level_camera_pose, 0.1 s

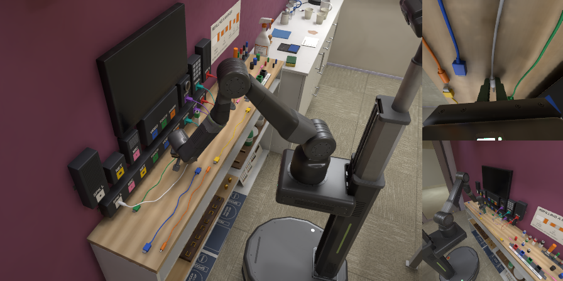R -101 1096 1078, 9 90 42, -98 0 22, 12. Base. Camera 1113, 0 67 74, 100 0 0
R475774519509590542402500522012 B500500500

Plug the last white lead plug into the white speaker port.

R475773519509591541402500522000
